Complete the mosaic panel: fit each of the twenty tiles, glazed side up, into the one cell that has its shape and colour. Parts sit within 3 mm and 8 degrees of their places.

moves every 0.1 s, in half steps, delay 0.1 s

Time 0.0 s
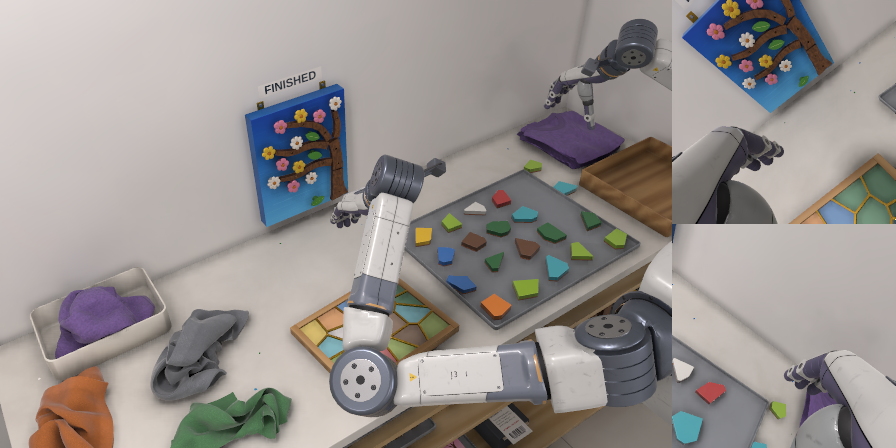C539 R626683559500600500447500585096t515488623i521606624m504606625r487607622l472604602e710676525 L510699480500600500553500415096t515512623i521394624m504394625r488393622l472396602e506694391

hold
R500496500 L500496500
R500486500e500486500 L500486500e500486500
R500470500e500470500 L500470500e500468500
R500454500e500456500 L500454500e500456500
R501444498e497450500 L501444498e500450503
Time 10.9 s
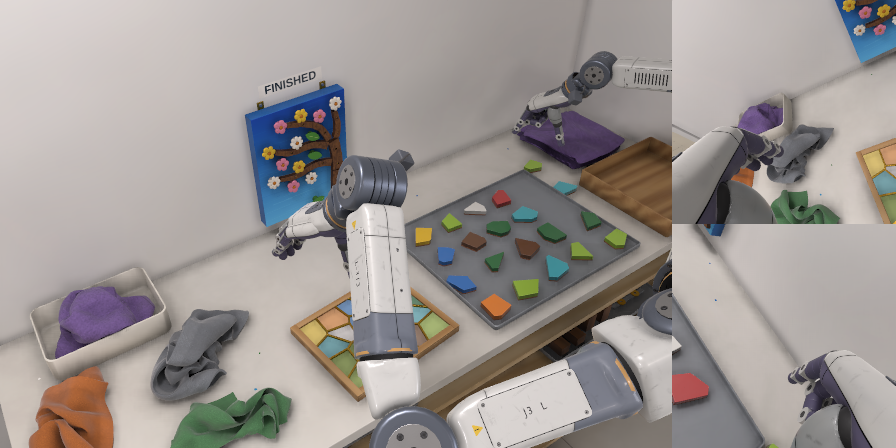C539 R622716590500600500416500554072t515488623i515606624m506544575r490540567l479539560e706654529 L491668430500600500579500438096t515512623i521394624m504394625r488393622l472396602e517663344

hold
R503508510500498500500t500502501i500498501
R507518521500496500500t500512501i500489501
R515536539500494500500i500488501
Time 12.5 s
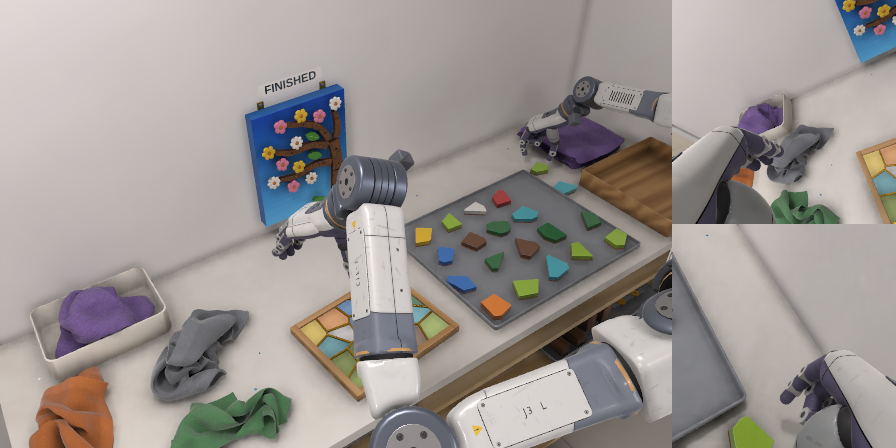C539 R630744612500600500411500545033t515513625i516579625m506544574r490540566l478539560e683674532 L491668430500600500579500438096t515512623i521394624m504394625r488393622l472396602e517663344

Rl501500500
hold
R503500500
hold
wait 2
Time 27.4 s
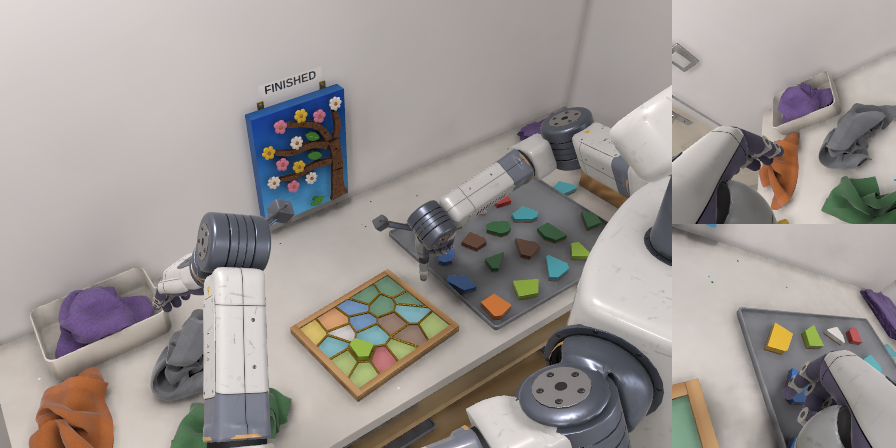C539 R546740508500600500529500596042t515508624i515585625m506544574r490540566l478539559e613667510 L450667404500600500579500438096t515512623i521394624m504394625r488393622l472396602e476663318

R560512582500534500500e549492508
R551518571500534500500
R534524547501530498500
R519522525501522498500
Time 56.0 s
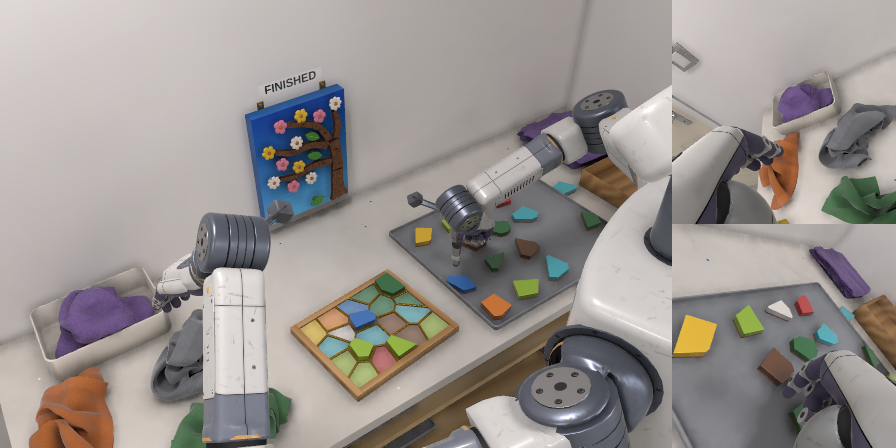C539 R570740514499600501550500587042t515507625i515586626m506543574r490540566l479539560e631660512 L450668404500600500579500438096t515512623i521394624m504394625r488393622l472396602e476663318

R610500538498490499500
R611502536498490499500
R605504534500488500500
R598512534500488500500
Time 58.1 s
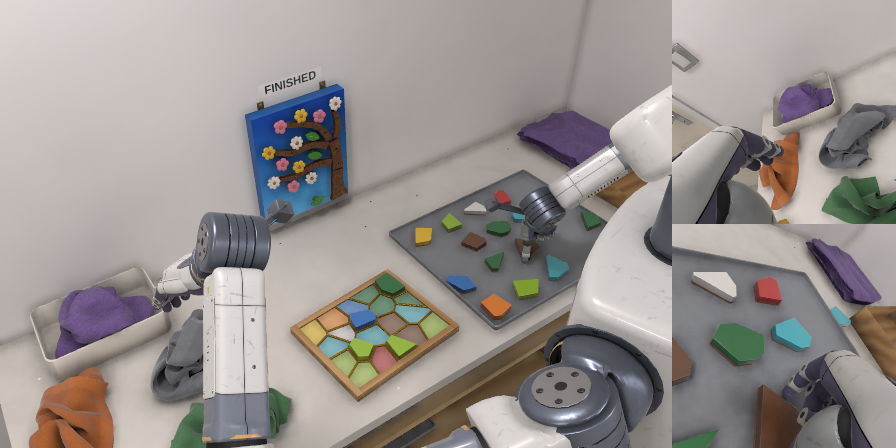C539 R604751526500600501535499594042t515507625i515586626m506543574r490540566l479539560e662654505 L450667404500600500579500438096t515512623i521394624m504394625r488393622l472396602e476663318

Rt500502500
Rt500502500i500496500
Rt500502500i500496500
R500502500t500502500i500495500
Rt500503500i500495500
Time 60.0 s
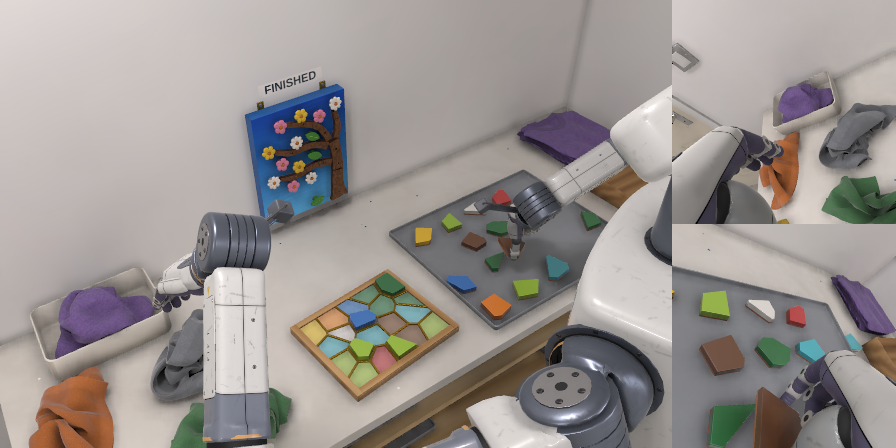C539 R588740512500600501511499599033t515512624i515576625m507543565r490541558l479540552e657655507 L450668404500600500579500438096t515512623i521394624m504394625r488393622l472396602e476663318

R412500424500468500500e409522525
R412500424500468500500m500501499r500501499l500501499e407522521
R414500425500466500500e408524514
R414500425500466500500e409524510
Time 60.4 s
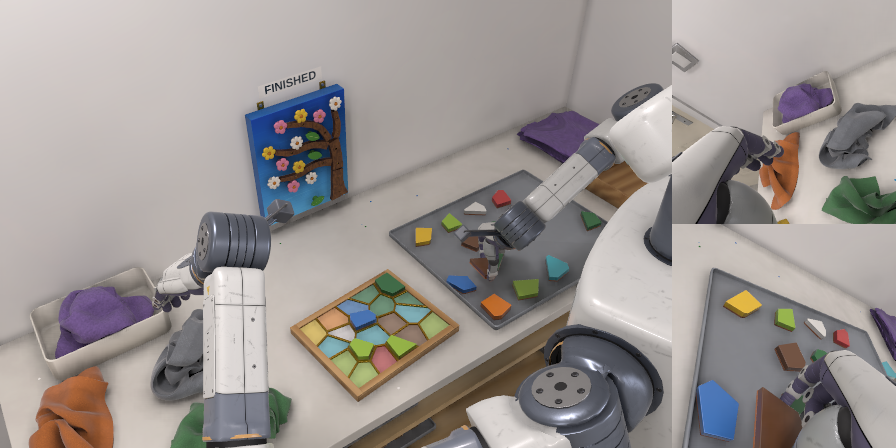C539 R570740496500600501488499599033t515512624i515576625m507544563r490541557l478541551e638659511 L450667404500600500579500438096t515512623i521394624m504394625r488393622l472396602e476663318

R414500425500468500500m500501499r499502499e405524504
R412500424497468500500e401522496
R414500425497468500500e403520490
R414500425499466502500e404516486
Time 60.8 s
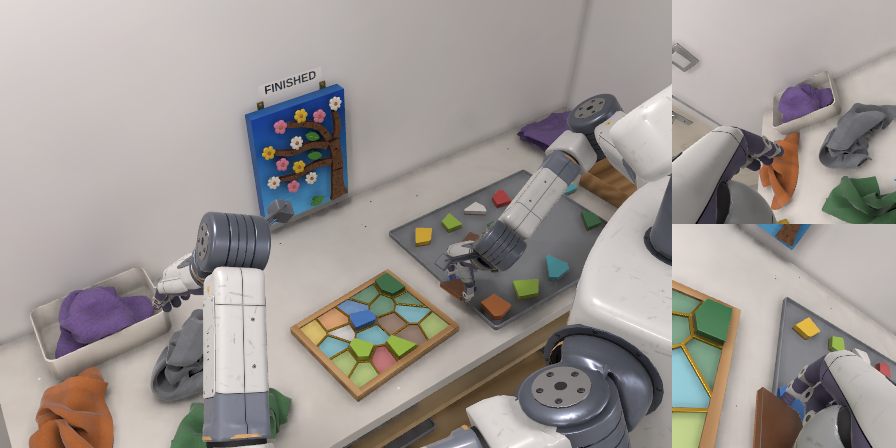C539 R553740481500600500466500594034t515512624i515576625m506545562r490543556l478542551e618664511 L450668404500600500579500438096t515512623i521394624m504394625r488393622l472396602e476663318

R414500425500466500500e404514480
R419504432500468500500e412512477
R427510438499468502500e427512476
R444516451499470502500
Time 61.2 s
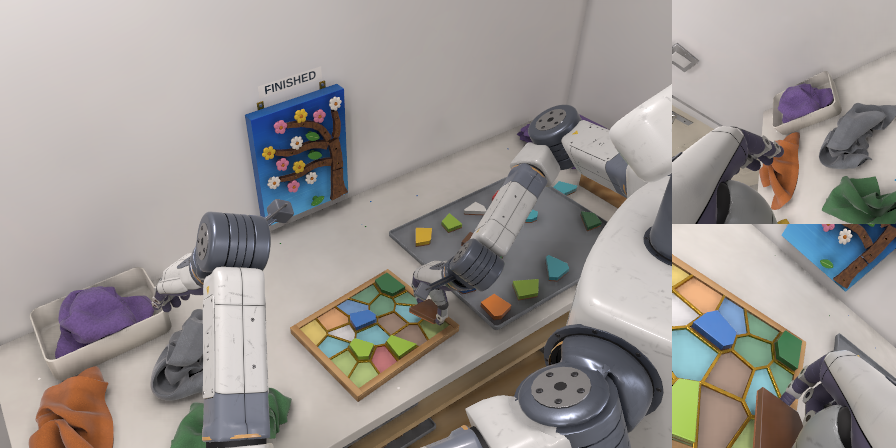C539 R536741467500600500445500584034t515512624i515576625m506545562r490543556l478542551e600667507 L450668404500600500579500438096t515512623i521394624m504394625r488393622l472396602e476663318

R466518469500474500500
R485516486500482500500
hold
R500502500
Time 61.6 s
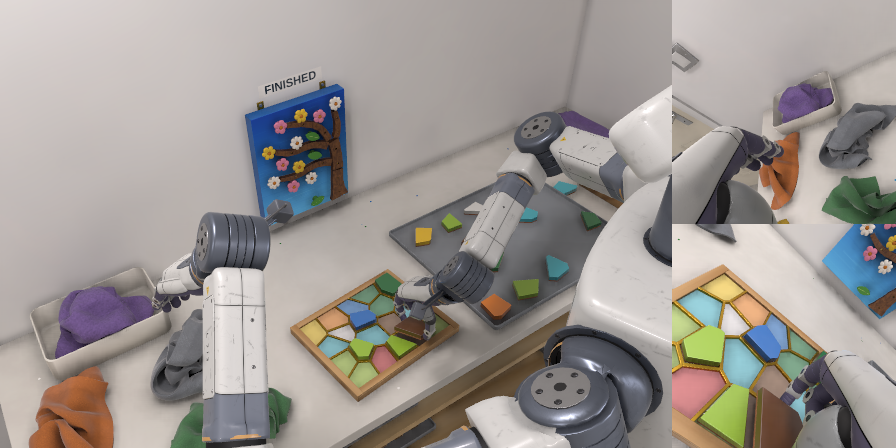C539 R531744462500600500435500576034t515512624i515576625m506545562r490543556l478542551e597668505 L450667404500600500579500438096t515512623i521394624m504394625r488393622l472396602e476663318

hold
hold
R498512503
R496524505
R496524505500502500500
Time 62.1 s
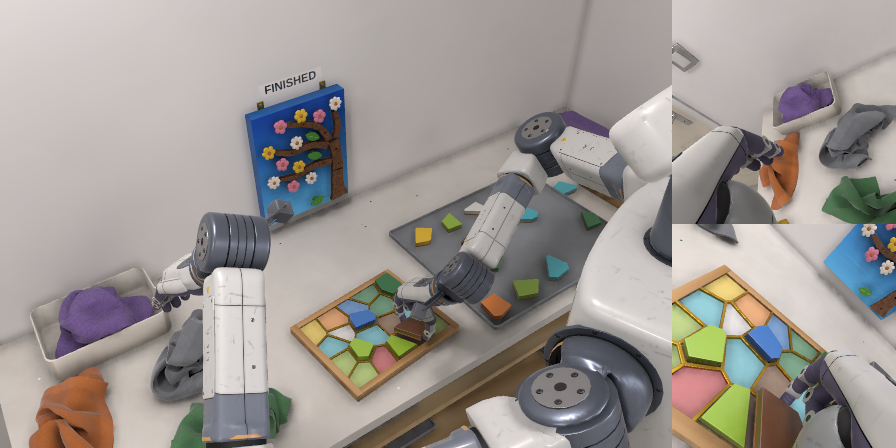C539 R531745463500600500435500576034t515512624i515576625m506545562r490543556l478542551e597669505 L450668404500600500579500438096t515512623i521394624m504394625r488393622l472396602e476663318

R499516502t500509500i501491499
Rt500503500i500497500
Rt500499500i500501500
R500500500t500497500i500503500
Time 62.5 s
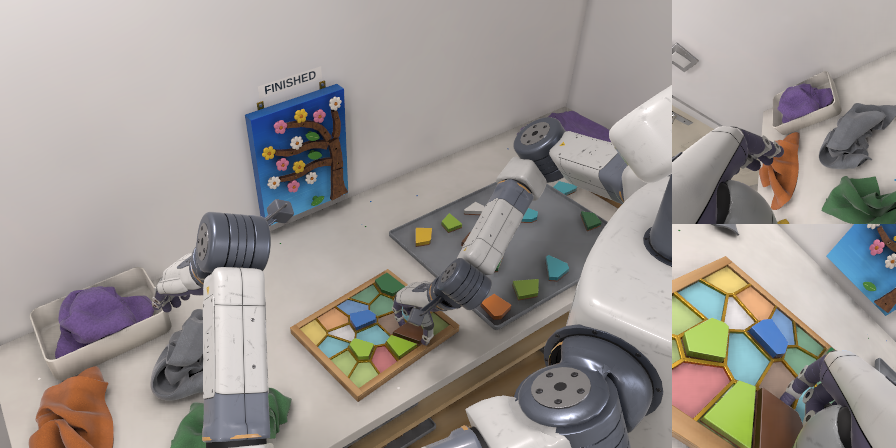C539 R531748463500600500435500576035t514511624i515576626m506545562r490543556l478542551e597671504 L450668404500600500579500438096t515512623i521394624m504394625r488393622l472396602e476663318

Rt500495500i500505500
Ri500508500m500499505r500498504l500499504
Rt500499500i500506500m500498507l500499503
Rt500502500i500503500m500499508r500498507l501498506
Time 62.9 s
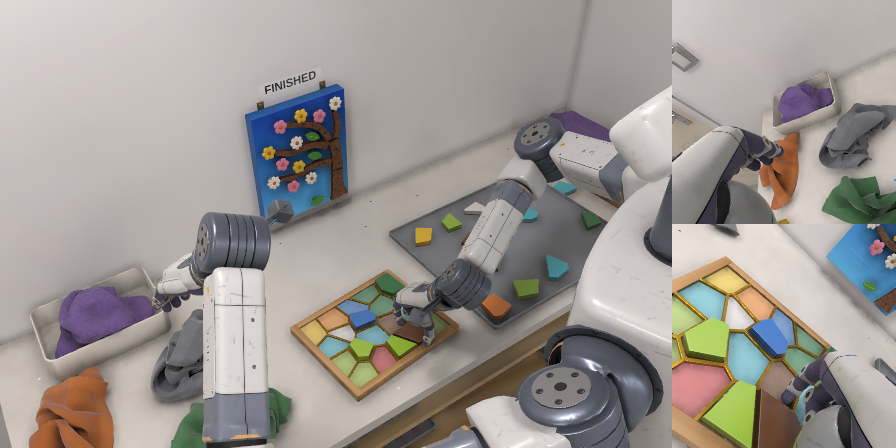C539 R531748463500600500435500576042t514506624i515583626m506544565r490542558l478541553e597671504 L450668404500600500579500438096t515512623i521394624m504394625r488393622l472396602e476663318

R500498500m500500506r500500504l501499503
R500488500m500500505r500500504l500500503
R502476504l500500502e501480506
R513464523500508500500r500500502
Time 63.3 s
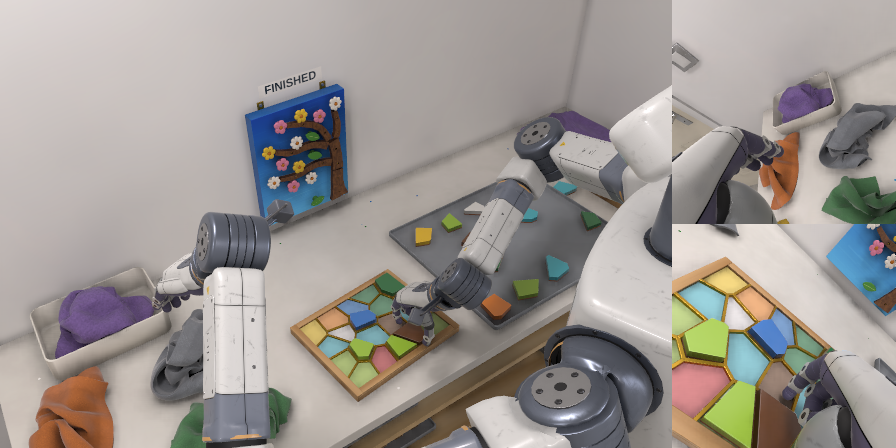C539 R531747463500600500435500576041t514508624i515585626m506543573r490541563l478540557e597669505 L450668404500600500579500438096t515512623i521394624m504394625r488393622l472396602e476663318

R527460544500520500500t500504500i500496500r500499502l501499502
R539468564500530500500t501504500
R546484574500538500500e554484519
R551494581500542500500t501504500i501497500e556486516
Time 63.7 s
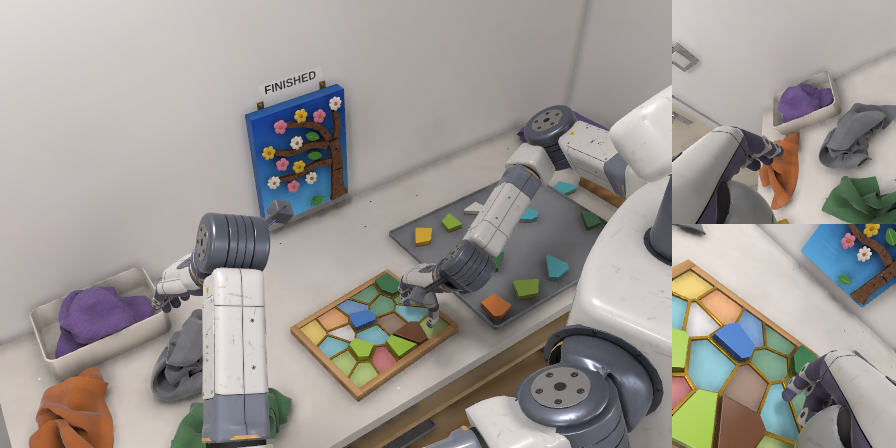C539 R537740473499600500448500585036t515512624i515581626m506543574r490540566l479539559e606665509 L450668404500600500579500438096t515512623i521394624m504394625r488393622l472396602e476663318

R550498579500542500500t500499500i500499500e557488514
R550500582501540498500t499500500i500501500e557490512
R550502582501540498500t500499500i500501500e554490509
R550500582501542498500
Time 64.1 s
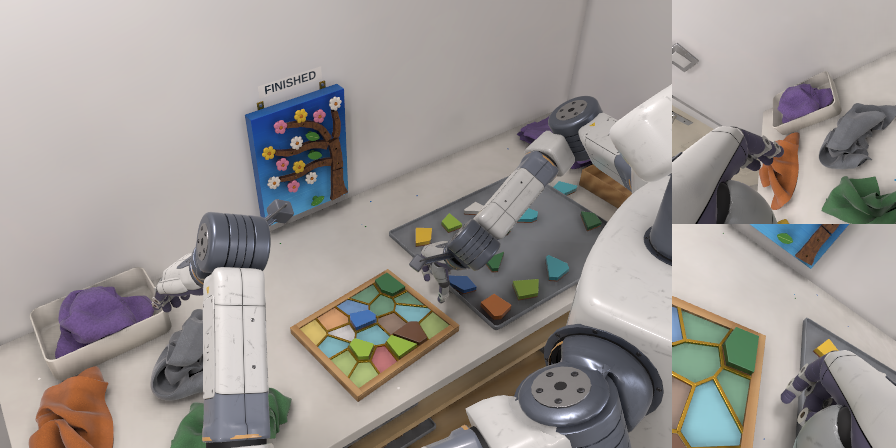C539 R547740489500600500474500597035t515512624i515580626m506543574r490540566l479539559e618662511 L450668404500600500579500438096t515512623i521394624m504394625r488393622l472396602e476663318

R551500581500542500500
R550500579500540500500
R550500579500540500500e544490502
R548500581501540498500e537488501
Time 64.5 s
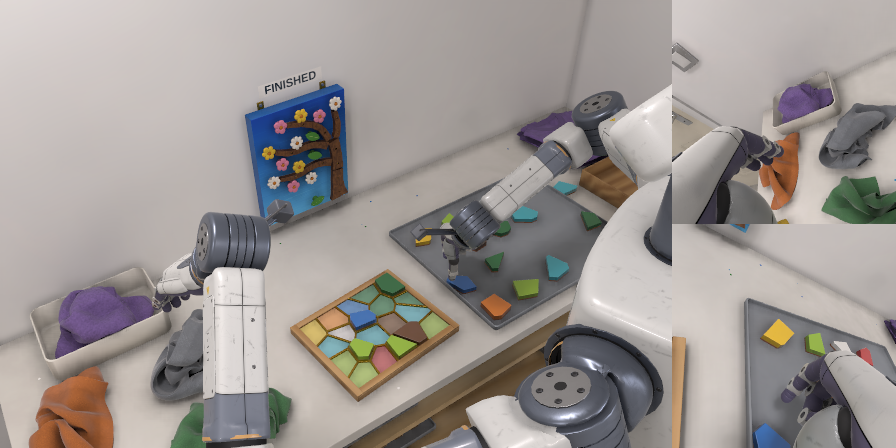C539 R557740506500600500503500600035t515512624i515581626m506543574r490540566l479539559e628661512 L450668404500600500579500438096t515512623i521394624m504394625r488393622l472396602e476663318

R548500581501542498500e537488501
R551502581500542500500e531490499
R550504579500542500500
R546510577502540501500
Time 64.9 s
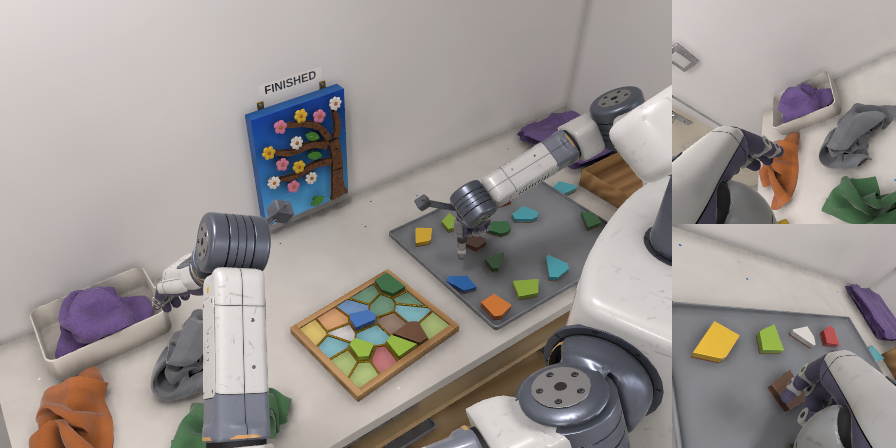C539 R567740522500600500532500595035t515512624i515581626m506543574r490540566l479539559e635659512 L450668404500600500579500438096t515512623i521394624m504394625r488393622l472396602e476663318

R543518569501540498500
R530524546501534498500
R515522527500526500500
R504514508500514500500
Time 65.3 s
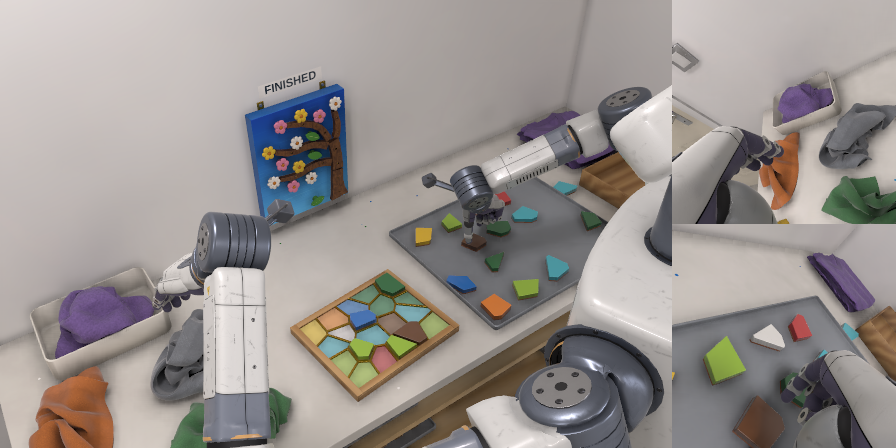C539 R575744534500600500555500583035t515512624i515581626m506543574r490540566l479539559e635661511 L450667404500600500579500438096t515512623i521394624m504394625r488393622l472396602e476663318

R502506501
hold
hold
hold
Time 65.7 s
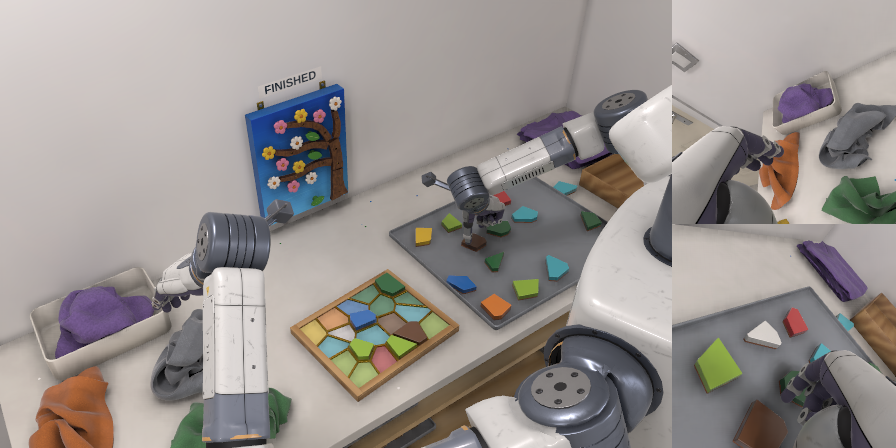C539 R575745535500600500558500581035t515512624i515581626m506543574r490540566l479539559e635661511 L450667404500600500579500438096t515512623i521394624m504394625r488393622l472396602e476663318

R499518502500498500500
R499532502500496500500
R500534500
R500526500e493504499
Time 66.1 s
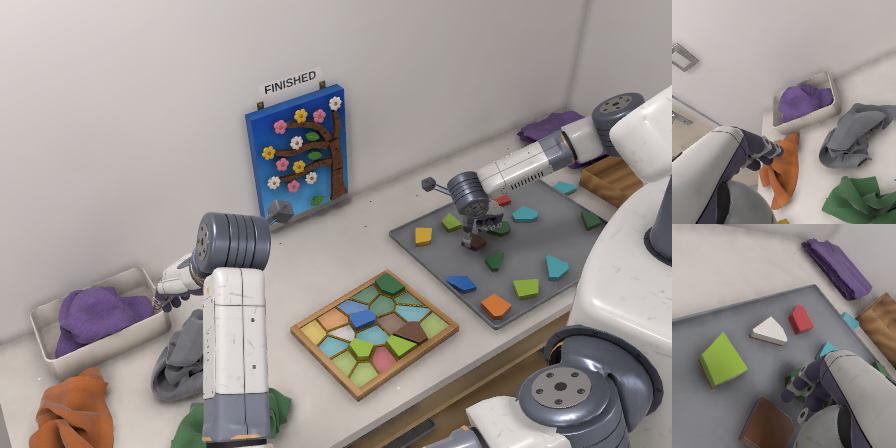C539 R575750535500600500557500582035t515512624i515581626m506543574r490540566l479539559e634663511 L450668404500600500579500438096t515512623i521394624m504394625r488393622l472396602e476663318

R500514500
hold
hold
Rt500505500i500495500
hold
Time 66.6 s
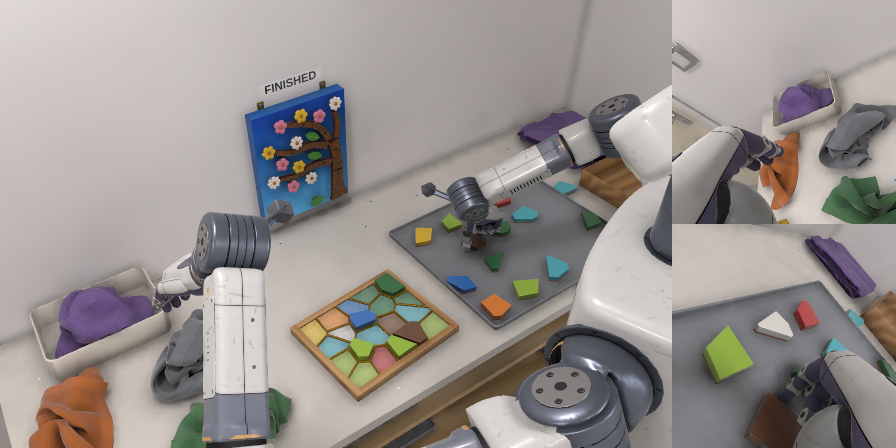C539 R575752535500600500557500582033t515513624i515580626m506543574r490540566l479539559e633663511 L450668404500600500579500438096t515512623i521394624m504394625r488393622l472396602e476663318

Rt500505500i500495500
Rt500504500i500494500
Rt500504500i500494500
Rt500499500i500498500
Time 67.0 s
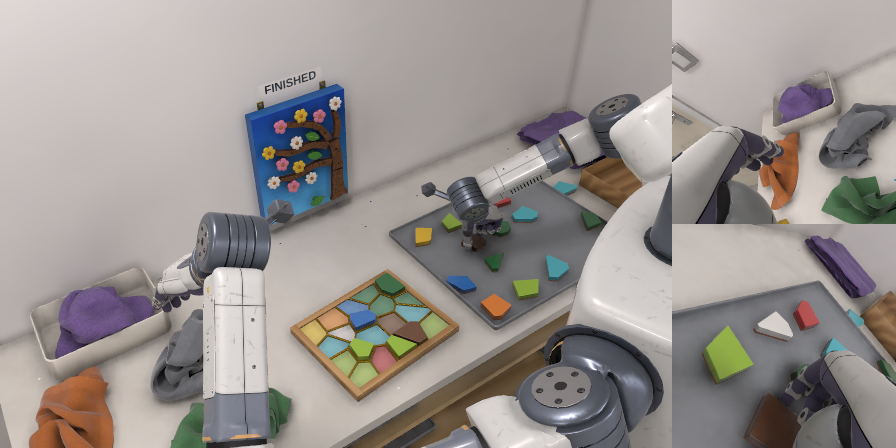C539 R575751535500600500557500582026t515517625i515574626m506543574r490540566l479539559e633663511 L450668404500600500579500438096t515512623i521394624m504394625r488393622l472396602e476663318

Rt500504499i500495499
Rt500509498i501491498m500500497r500500497l500501498
R500498500t500513498i501489498l501500497
R500488500t501512498m500500497r500500497l501501497
R498476499500498500500t501513499i501488498m500500497r500500497l501501497
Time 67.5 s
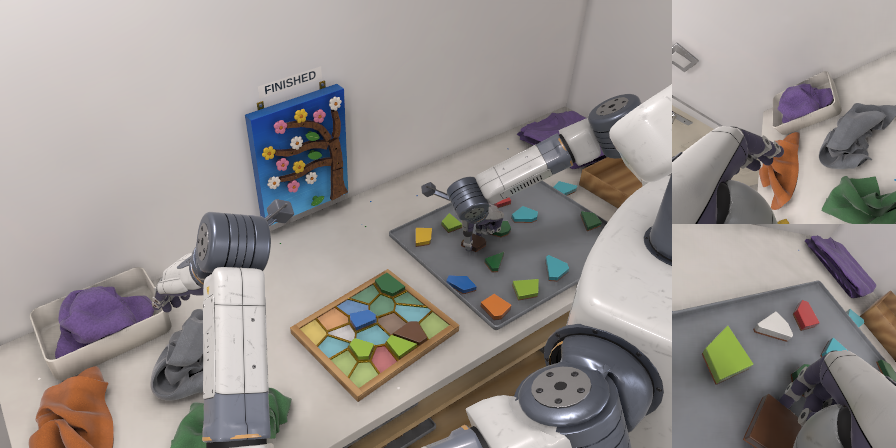C539 R575751535500600500557500582025t515518624i515573625m507543571r490540563l479539557e633663511 L450668404500600500579500438096t515512623i521394624m504394625r488393622l472396602e476663318

R493462492500490500500t501512498m500500497r500500497
R487456487500480500500m500500497r500500497l500500498
R474460485500470500500m500500497r500501497l500500498
R462470483500464500500
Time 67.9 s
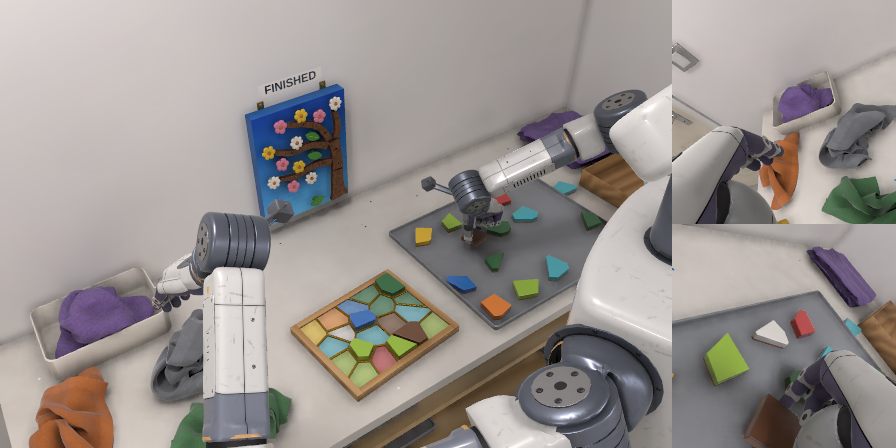C539 R573744533500600500549500587024t515519624i515573626m507543568r490540560l479540554e636660511 L450667404500600500579500438096t515512623i521394624m504394625r488393622l472396602e476663318

R453480486500460500500m500500497r500501498l500501498
R448486492499458502500e488490503
R449492501499460502500m500501497r500501498l500501498e485490503
R447496507500460500500
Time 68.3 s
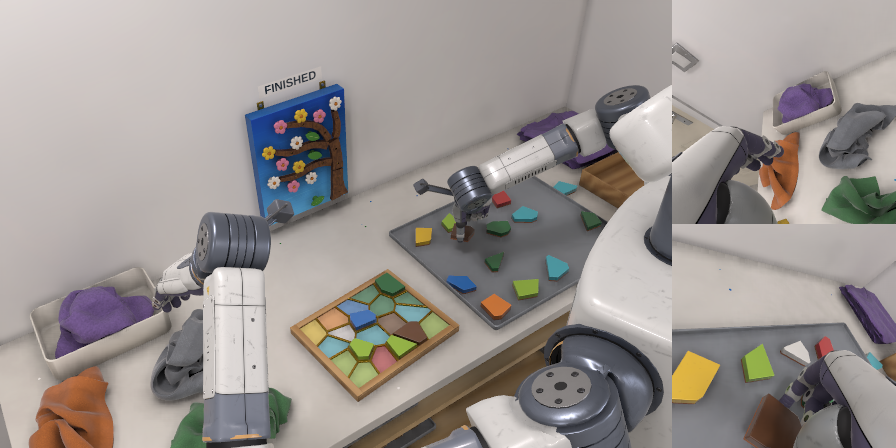C539 R564740531500600500523500597025t515519624i515573626m507544565r490541558l478541552e634658512 L450668404500600500579500438096t515512623i521394624m504394625r488393622l472396602e476663318

R447498509500460500500
R447500509502458501500m500501499r499501499
R449500511502460501500
R449500511499460502500
